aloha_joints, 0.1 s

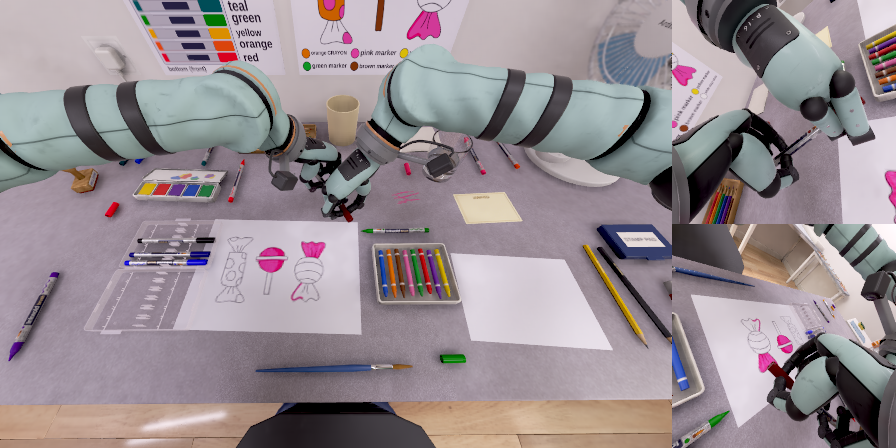R joints 110 54 -75 98 146 -76 -32, 516 -14 72, 1 0 -100, -42 91 0, 0, tips 16 31 89, 15 48 91, 5 38 54. L joints 110 58 -74 107 98 -64 45, 580 21 72, -2 -1 -100, -62 78 0, 0, tips 14 -31 89, 16 -46 91, 6 -38 53. Torso joints 64. Base. Head 0 33. Camera 290 0 386, 55 0 -84, 0 -100 0
[1.917, 1.011, -1.298, 1.874, 1.718, -1.117, 0.785, 0.00, 0.014, -0.031, 0.089, 0.016, -0.046, 0.091, 0.006, -0.038, 0.053, 1.928, 0.934, -1.303, 1.703, 2.546, -1.335, -0.554, 0.00, 0.016, 0.031, 0.089, 0.015, 0.048, 0.091, 0.005, 0.038, 0.054, 0.064, 0.000, 0.000, 0.000, -0.001, 0.576]

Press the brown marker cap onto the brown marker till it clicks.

[1.922, 1.010, -1.304, 1.885, 1.702, -1.122, 0.826, 0.00, 0.018, -0.052, 0.076, 0.021, -0.025, 0.074, 0.006, -0.038, 0.053, 1.928, 0.921, -1.300, 1.683, 2.557, -1.356, -0.574, 0.00, 0.018, 0.052, 0.075, 0.021, 0.026, 0.076, 0.005, 0.038, 0.053, 0.064, 0.000, 0.000, 0.000, -0.001, 0.576]
